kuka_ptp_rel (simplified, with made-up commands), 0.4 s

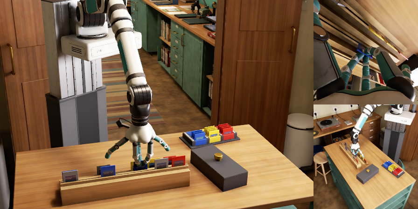R joints 24 66 73 0 41 -66, 643 -258 87, 0 0 -100, 74 67 0, 149, tips 0 -119 127, 7 -2 145, 69 95 129, -6 9 147, -11 -4 147. Torso joints 860. Base. Camera 1633 -1193 858, -65 66 -38, 72 70 0

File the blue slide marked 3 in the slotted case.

GRIP(144.8)
SET_index({index_x -2.2, index_y 0.7, index_z -2.2})
SET_ring({ring_x 1.1, ring_y -2.2, ring_z -1.2})
SET_little({little_x 3.4, little_y 2.7, little_z -1.5})
